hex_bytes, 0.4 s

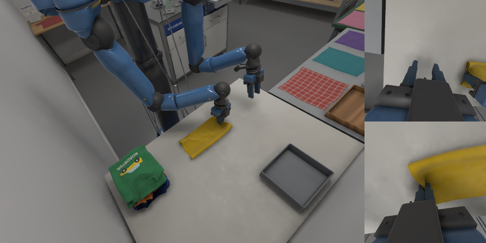R 83 782 593, -3 100 -2, -79 -4 -62, 6. L 270 694 687, 12 97 -22, -78 -4 -62, 39. Base. Camera 796, -13 78 61, 99 16 0

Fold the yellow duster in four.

7FA80B800800800800EC2800800800800800800947800800800
